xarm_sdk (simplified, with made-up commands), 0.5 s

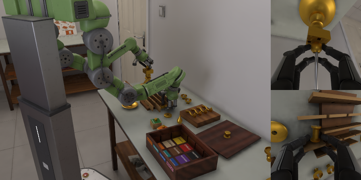R 507 -313 804, 20 32 -93, 48 79 38, 28, tips 19 -22 147, 18 22 147, -18 21 147, -18 -22 146. L 720 -24 951, 66 -14 -74, 20 98 0, 25, tips 19 21 146, 18 -20 147, -18 -7 142, -18 5 141. Base. Camera -603 -954 1495, 71 57 -42, 62 -79 -2
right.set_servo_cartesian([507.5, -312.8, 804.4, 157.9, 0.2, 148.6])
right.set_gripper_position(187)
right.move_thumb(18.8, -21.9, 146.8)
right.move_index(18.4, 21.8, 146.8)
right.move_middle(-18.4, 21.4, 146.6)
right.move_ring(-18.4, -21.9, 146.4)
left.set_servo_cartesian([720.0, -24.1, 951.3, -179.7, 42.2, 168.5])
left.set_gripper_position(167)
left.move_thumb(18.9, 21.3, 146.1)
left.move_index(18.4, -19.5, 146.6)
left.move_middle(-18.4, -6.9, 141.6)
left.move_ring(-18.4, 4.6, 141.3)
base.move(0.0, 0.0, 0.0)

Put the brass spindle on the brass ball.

right.set_servo_cartesian([507.9, -311.7, 801.7, 157.9, 0.2, 148.6])
right.set_gripper_position(171)
right.move_thumb(18.2, -19.4, 146.5)
right.move_index(18.4, 18.9, 146.8)
right.move_middle(-18.4, 19.1, 146.7)
right.move_ring(-18.4, -19.5, 146.4)
left.set_servo_cartesian([719.2, -24.9, 951.1, -179.6, 42.1, 168.6])
left.set_gripper_position(66)
left.move_thumb(17.9, 7.8, 141.1)
left.move_index(19.9, -0.4, 139.5)
left.move_middle(-18.4, 0.3, 138.4)
left.move_ring(-18.4, -1.7, 138.3)
base.move(0.1, 0.2, 0.0)
